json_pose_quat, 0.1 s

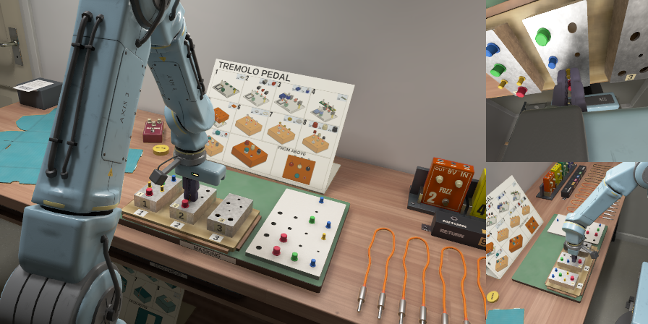R 472 57 940, 1 0 -100, -1 -100 0, 5. Base. Camera -200 -325 1441, 82 32 -47, 39 -92 6
{"arm": {"position": [0.472, 0.057, 0.940], "rotation": [0.002, -1.000, 0.004, -0.005], "gripper": 0.005}, "base": [0.000, 0.000, 0.000]}

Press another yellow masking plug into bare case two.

{"arm": {"position": [0.472, 0.057, 0.927], "rotation": [0.002, -1.000, 0.003, -0.004], "gripper": 0.000}}
